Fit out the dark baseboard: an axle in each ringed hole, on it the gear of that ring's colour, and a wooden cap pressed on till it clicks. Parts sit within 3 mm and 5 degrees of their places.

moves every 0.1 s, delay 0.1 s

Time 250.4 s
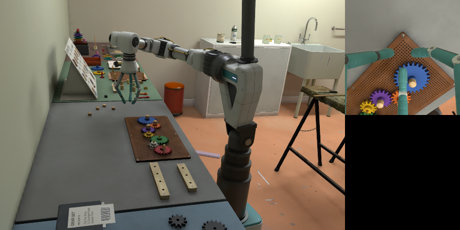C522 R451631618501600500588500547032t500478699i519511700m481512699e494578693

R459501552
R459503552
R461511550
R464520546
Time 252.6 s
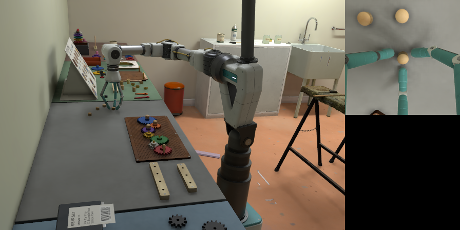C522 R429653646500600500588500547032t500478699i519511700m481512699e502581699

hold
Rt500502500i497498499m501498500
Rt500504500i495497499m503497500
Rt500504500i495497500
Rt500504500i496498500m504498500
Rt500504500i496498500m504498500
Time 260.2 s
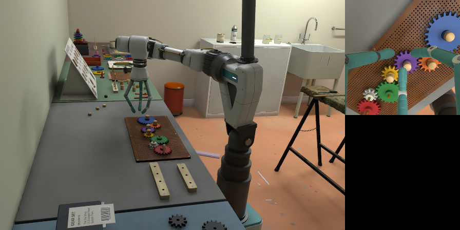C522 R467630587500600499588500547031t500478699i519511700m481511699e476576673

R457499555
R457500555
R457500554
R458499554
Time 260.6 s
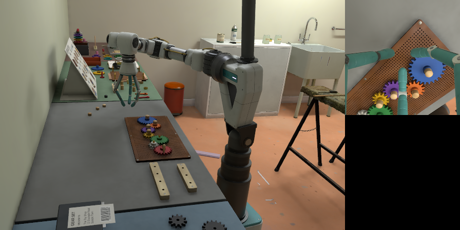C522 R454630604500600499588500547031t500478699i519511699m481511699e484577683

R458499554
R457499554
R457499554e516497515
R457499555
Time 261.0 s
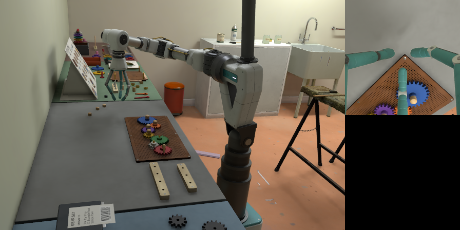C522 R438630625501600499588500547031t500478699i519511699m481511699e493578692

R458500555
R458503554
R459512552
R462522547
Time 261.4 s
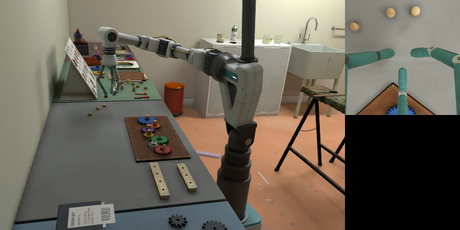C522 R425631642501600499588500547031t500478699i519511699m481511699e495577694

R472532537
R481538525
R491535513
R497527505
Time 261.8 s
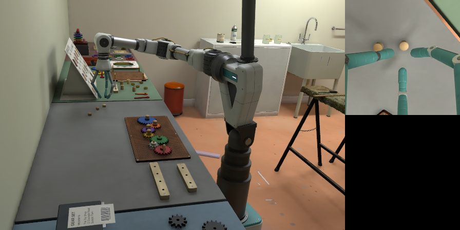C522 R415643655501600500588500547031t500478699i519511699m481511699e496580694

R500515501
R501506499
hold
hold
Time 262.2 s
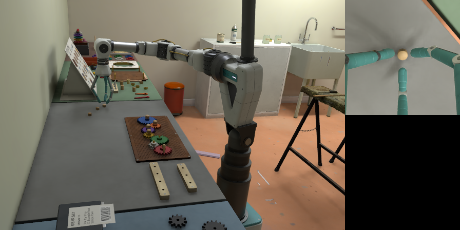C522 R415648655500600500588500547031t500478699i519511699m481511699e496581694

hold
R502504499
R502510499
R502514499
R502512499
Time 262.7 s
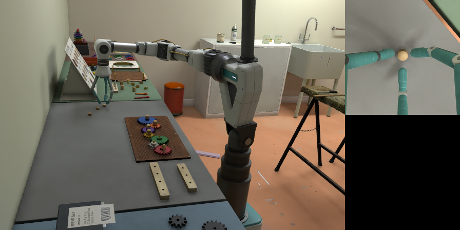C522 R415650655500600500588500547031t500478699i519511699m481511699e496581694

R502507499
hold
hold
hold
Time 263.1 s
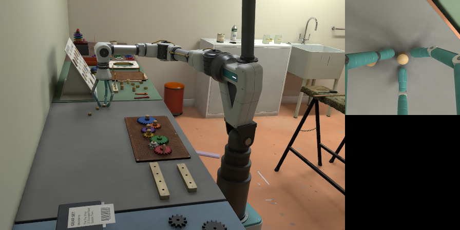C522 R415653655500600500588500547031t500478699i519511699m481511699e496582694

Rt500502500i498499500m502499500
Rt500505500i496498500m504498500
Ri496498500m504498500
Rt500505500i496498500m504497500
Rt500505500i496498500m504497500
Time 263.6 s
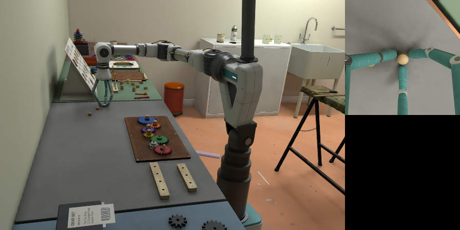C522 R415653655500600500588500547021t500484699i515509699m485509699e496582694

Rt500505500i496498500m504498500
Rt500501500i500499500m504498500
Rt500502499i497498499m503499499
Rt500506498i491495497m507495497
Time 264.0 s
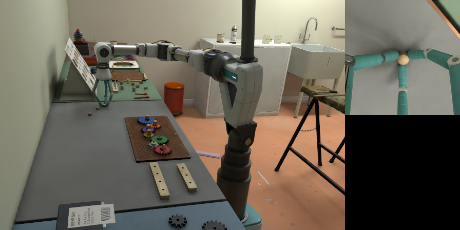C522 R415653655500600500588500547017t500486700i514508700m488507700e496582694

Rt500509497i488493495m509494496
hold
Ri490494496
R501496499m509495496
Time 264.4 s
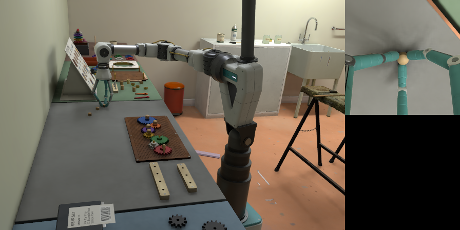C522 R415653655500600500588500547014t500487699i512507699m488506699e496582694

R501492500
R501487500
R501479500
R502472499
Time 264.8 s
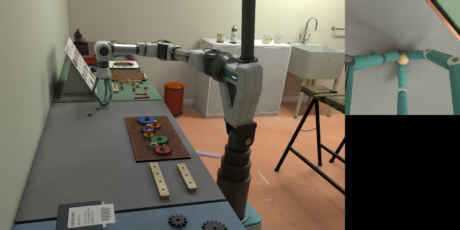C522 R415650655500600500588500547014t500487699i512508699m488506699e496581694

R504463496
R508457491
R519457479
R529461466
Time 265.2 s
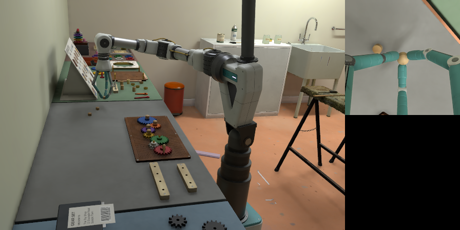C522 R416639653499600500588501547014t500487699i512508699m488506699e496579694

R540472454e501493501
R545482448
R548492445500500499500i491493496m509496497
R548496445
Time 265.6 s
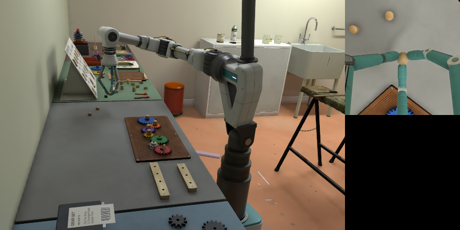C522 R430630636499600500588501547014t500487699i512507699m489506699e496577694

R548499444
R548499445
R548499444
R548498445e482498482
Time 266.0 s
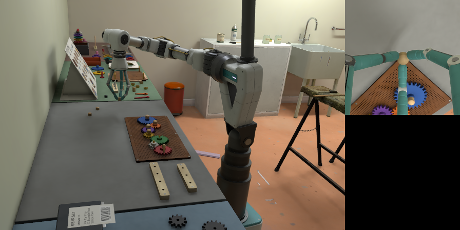C522 R444630619499600500588500547014t500487699i512507699m489507699e493577691

R548498444e479497478
R548498445e477496474
R548498445e475498470
R548499445e473498464
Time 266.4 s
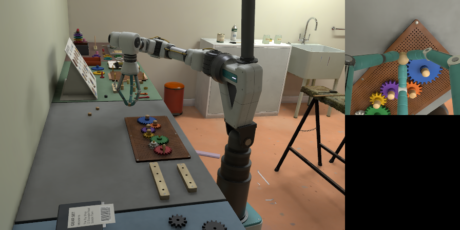C522 R461629598500600500588500547014t500487699i512507699m489507699e483576681

R548499444e472496460
R548499444e471497453
R549499445e472496448
R548500445
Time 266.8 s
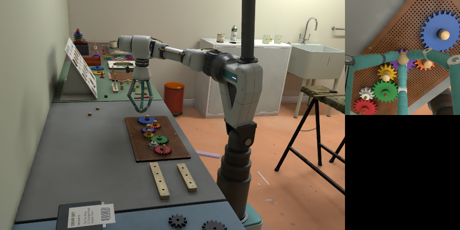C522 R476629579500600500588500547014t500487699i512507699m489507699e472574664

R548503445
R546508447
R540518455
R532526465
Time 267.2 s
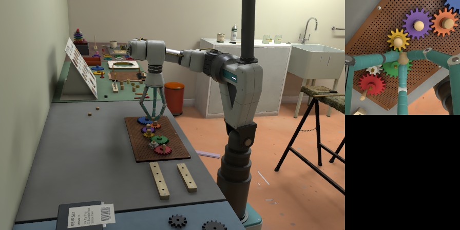C522 R489631562500600501588500547014t500487699i512507699m489507699e464573648

R520528478
R511525489
R504515496
hold
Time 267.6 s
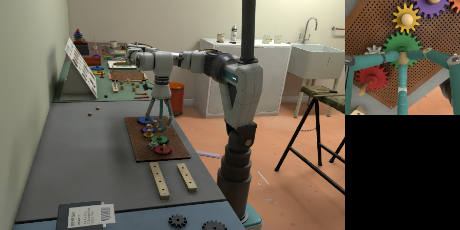C522 R496641555500600500588500547014t500487699i512507699m489507699e461578635

R501501500
hold
Ri490494496m508494497
hold
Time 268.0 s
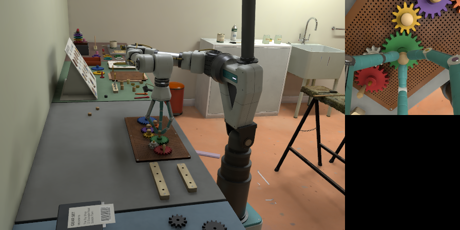C522 R495641555500600500588500547014t500487699i512507699m489507699e461578636

R501500499t500514494i482489492m517490493
R501503499t500523490i471483486m528484487
R501506499t500526489i468480483m532482484
R502507499t500524490i468479483
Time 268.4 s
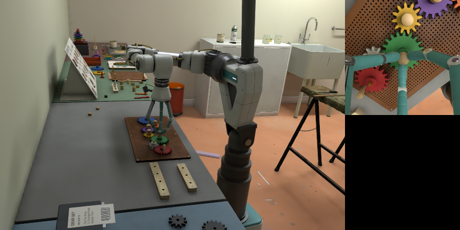C522 R495643555500600500588500547012t500490698i511508699m489506699e461579636

R502506499m532482483
R502505499
R501505499
R501506500
